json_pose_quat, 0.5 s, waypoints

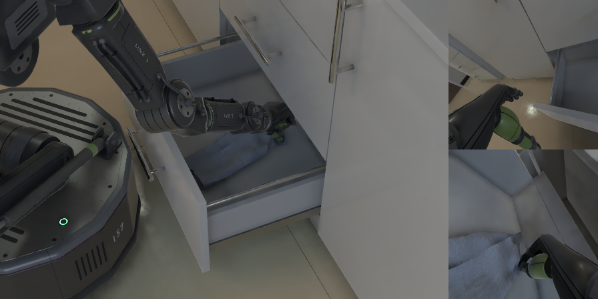R 427 -452 119, 17 -30 -94, 98 5 17, 0, tips 12 43 125, 17 50 125, 6 45 63, -11 43 56, -22 42 51. L 358 -34 394, 0 0 -100, -100 0 0, 96, tips 15 12 123, 21 -106 124, 4 -106 125, -13 -107 122, -28 -104 102. Camera -762 -859 1420, 62 29 -73, 41 -91 -2
{"right": {"position": [0.427, -0.452, 0.119], "rotation": [0.169, 0.688, 0.704, -0.047], "gripper": 0.000, "thumb": [0.012, 0.043, 0.125], "index": [0.017, 0.050, 0.125], "middle": [0.006, 0.045, 0.063], "ring": [-0.011, 0.043, 0.056], "little": [-0.022, 0.042, 0.051]}, "left": {"position": [0.358, -0.034, 0.394], "rotation": [0.001, -0.707, 0.707, 0.000], "gripper": 0.096, "thumb": [0.015, 0.012, 0.123], "index": [0.021, -0.106, 0.124], "middle": [0.004, -0.106, 0.125], "ring": [-0.013, -0.107, 0.122], "little": [-0.028, -0.104, 0.102]}}

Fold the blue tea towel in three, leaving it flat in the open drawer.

{"right": {"position": [0.449, -0.454, 0.119], "rotation": [0.198, 0.679, 0.705, -0.048], "thumb": [0.017, 0.064, 0.117], "index": [0.021, 0.031, 0.116], "ring": [-0.011, 0.043, 0.055]}}
